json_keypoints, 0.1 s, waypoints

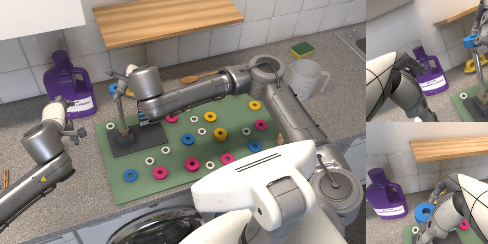R 693 81 288, 32 47 -82, 82 -57 0, 25, tips 15 21 122, 17 77 123, 7 48 68, -11 46 60. L 652 236 246, 32 -28 -91, -94 5 -34, 104, tips 9 10 133, 25 -112 135, 6 -113 135, -11 -113 131. Camera -78 221 1054, 57 -28 -77, -41 -91 3
{"right": {"points": [654.4, 24.8, 386.5, 674.5, 94.0, 287.9, 711.7, 68.5, 287.9], "thumb": [14.8, 21.1, 122.2], "index": [17.3, 76.8, 123.4], "middle": [6.7, 48.1, 68.4], "ring": [-10.7, 45.5, 60.2]}, "left": {"points": [614.0, 270.1, 354.4, 593.9, 239.5, 224.5, 709.9, 233.2, 266.9], "thumb": [8.8, 9.9, 133.1], "index": [24.9, -112.4, 134.9], "middle": [6.5, -112.6, 135.3], "ring": [-11.4, -113.2, 131.3]}}

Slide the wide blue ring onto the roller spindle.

{"right": {"points": [653.6, 25.0, 382.6, 680.6, 90.3, 284.3, 706.4, 72.5, 284.6], "thumb": [14.5, 27.2, 121.5], "index": [18.2, 70.2, 121.6], "ring": [-10.7, 45.2, 60.6]}, "left": {"points": [614.9, 269.4, 354.8, 593.9, 239.4, 224.8, 710.2, 233.1, 266.3], "middle": [6.5, -112.5, 135.3]}}
